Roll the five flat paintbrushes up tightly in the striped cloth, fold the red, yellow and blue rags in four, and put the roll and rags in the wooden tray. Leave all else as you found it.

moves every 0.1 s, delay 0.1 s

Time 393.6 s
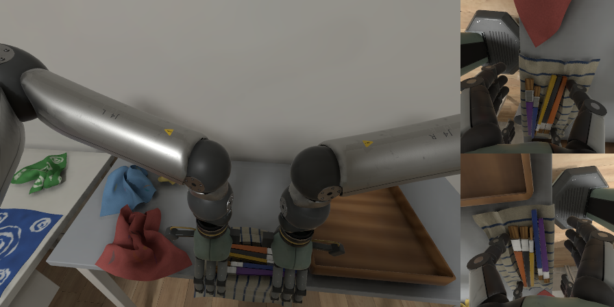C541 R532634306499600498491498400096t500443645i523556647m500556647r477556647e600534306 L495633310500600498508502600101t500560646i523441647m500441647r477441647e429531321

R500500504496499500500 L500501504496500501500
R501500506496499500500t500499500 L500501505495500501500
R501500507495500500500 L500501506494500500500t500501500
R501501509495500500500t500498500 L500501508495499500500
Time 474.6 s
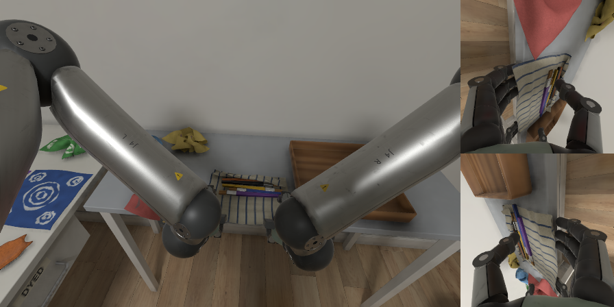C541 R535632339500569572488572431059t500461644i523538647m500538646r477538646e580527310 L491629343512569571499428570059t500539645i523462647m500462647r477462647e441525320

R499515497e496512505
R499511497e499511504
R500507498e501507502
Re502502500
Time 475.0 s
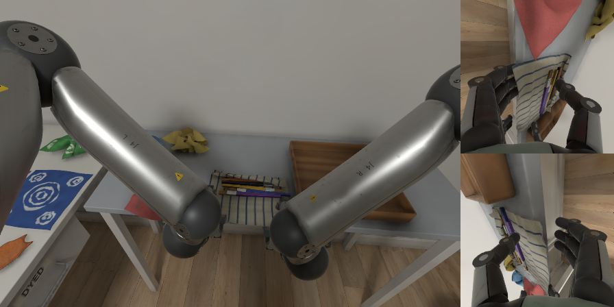C541 R534639339500569572488572431059t500461644i523538647m500538646r477538646e578533313 L491630343512569571499428570059t500539645i523462647m500462647r477462647e441525320

hold
hold
hold
hold
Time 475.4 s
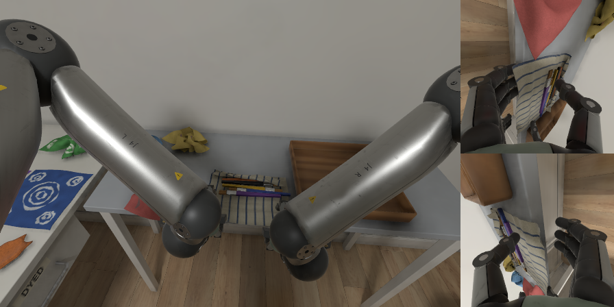C541 R535639339500569572488572431059t500461644i523538647m500538646r477538646e577533313 L491629343512569571499428570059t500539645i523462647m500462647r477462647e441525320

R500500499
R499501499
R499502498
R500502498
R500502499
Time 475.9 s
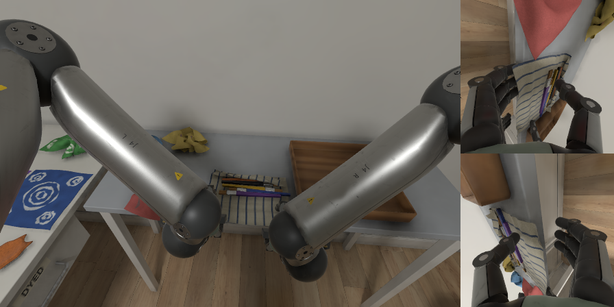C541 R534640339500569572488572431059t500461644i523538647m500538646r477538646e577534313 L491629343512569571499428570059t500539645i523462647m500462647r477462647e441525320

R500503499501500501500
hold
R500501499
hold
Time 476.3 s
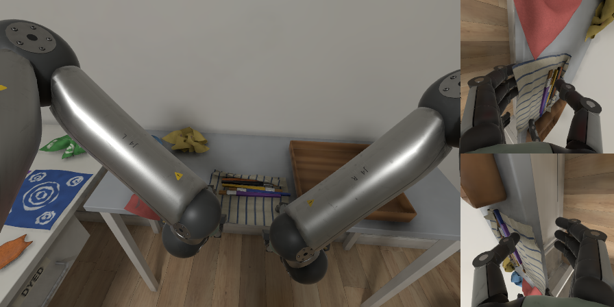C541 R534641339499569573488572432059t500461644i523538647m500538646r477538646e577535313 L491629343512569571499428570059t500539645i523462647m500462647r477462647e441525320

hold
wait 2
R499499497t500499501
R499499495
R499500494
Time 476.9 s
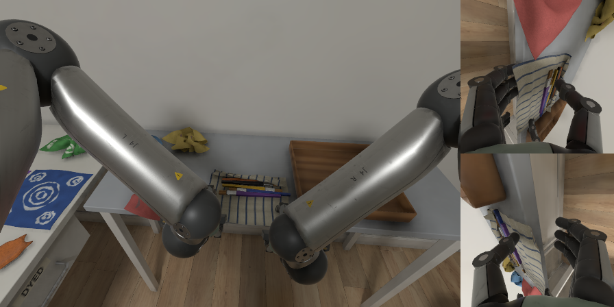C541 R534642338499569573488572432060t500460645i523538647m500538646r477538646e577535313 L491629343512569571499428570059t500539645i523462647m500462647r477462647e441525320

R499500493
R499499493t500501500
R499499494
hold
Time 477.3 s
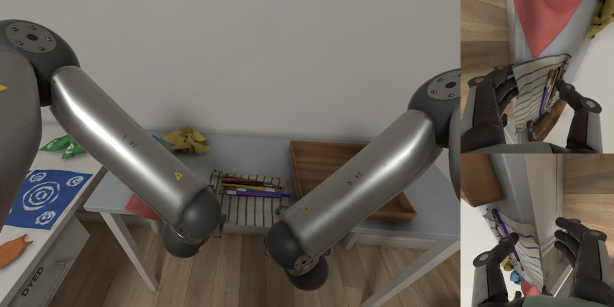C541 R534642336499569573488572432061t500459645i523538647m500538646r477538646e574536314 L491629343512569571499428570059t500539645i523462647m500462647r477462647e441525320

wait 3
Rt500501499
hold
R500498499
R500496499t500501500
R500495501
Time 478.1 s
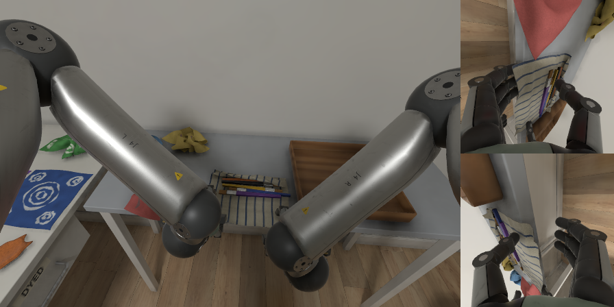C541 R534641336499569573488572432060t500460645i523538647m500538646r477538646e574536314 L491629343512569571499428570059t500539645i523462647m500462647r477462647e441525320

R501496505
R501496508499500499500
R501496509t500499500
R500495507
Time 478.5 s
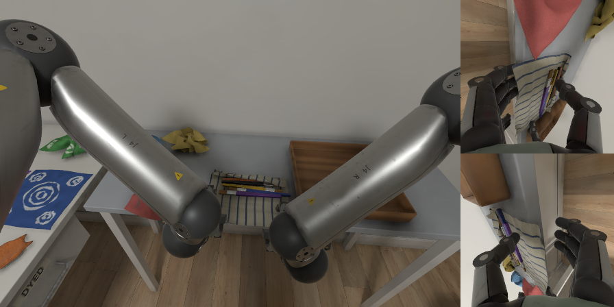C541 R535640339500569572488572431059t500461645i523538647m500538646r477538646e577534313 L491629343512569571499428570059t500539645i523462647m500462647r477462647e441525320

R500493504
R500491501e505491497
R500489499e503490497
R500488498e503492497
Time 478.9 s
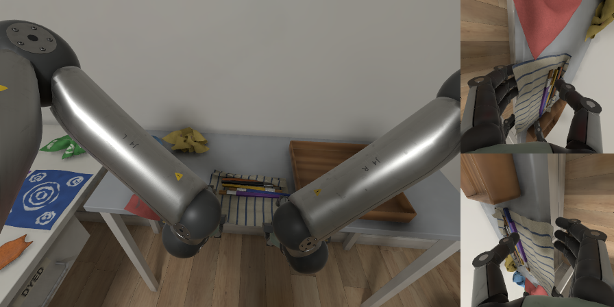C541 R535637341500569572488571431060t500460645i523538647m500538646r477538646e580532312 L491630343512569571499428570059t500539645i523462647m500462647r477462647e441525320

R500490498e502493497
R499489498
R499488497
R500490496
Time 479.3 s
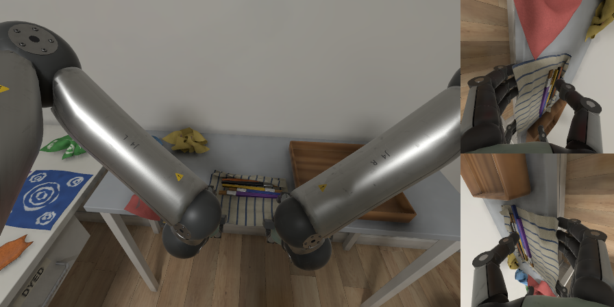C541 R534633340500569572488571431060t500460645i523538647m500538646r477538646e580527310 L491630343512569571499428570059t500539645i523462647m500462647r477462647e441525320

R500493497
R499495499
hold
R500499499
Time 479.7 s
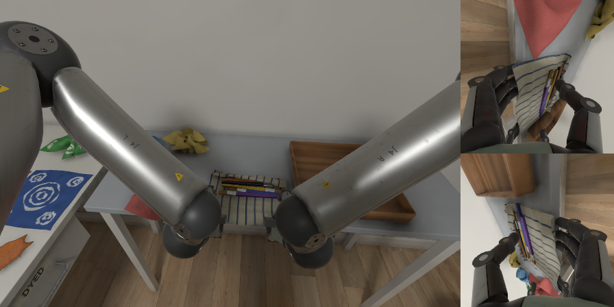C541 R535630340500570572488571431060t500460645i523538647m500538646r477538646e580525310 L491630343512569571499428570059t500539645i523462647m500462647r477462647e441525321

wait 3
R500502498
R499506498
R499511498
R500516498
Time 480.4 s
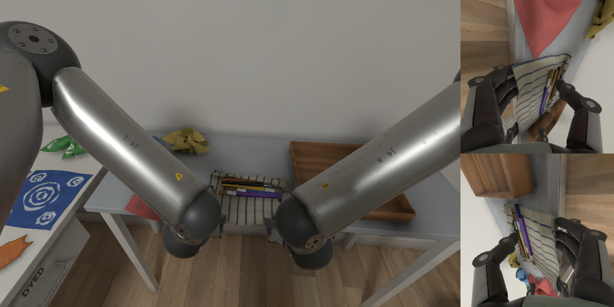C541 R535632340500570572488571431060t500460645i523538647m500538646r477538646e580526310 L491630343512569571499428570059t500539645i523462647m500462647r477462647e441525321

R500519498
R500518498
R500513498
R500508498
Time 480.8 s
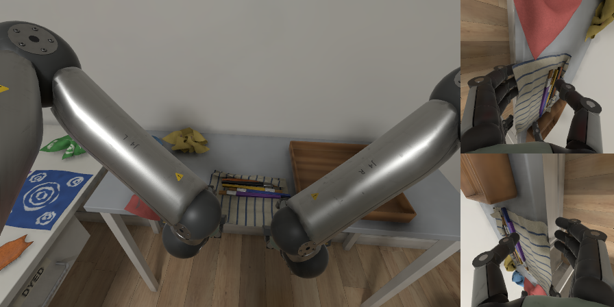C541 R535639339500569572488571431060t500460645i523538647m500538646r477538646e579533312 L491630343512569571499428570059t500539645i523462647m500462647r477462647e441525320

hold
hold
hold
hold
hold
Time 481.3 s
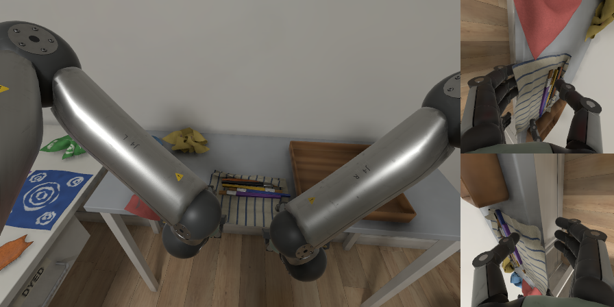C541 R535641339500569572488571431060t500460645i523538647m500538646r477538646e578535313 L491630343512569571499428570059t500539645i523462647m500462647r477462647e441525321

hold
R499500498
R499501499
R500502499501500500500
R500502499e500500500
R500502498
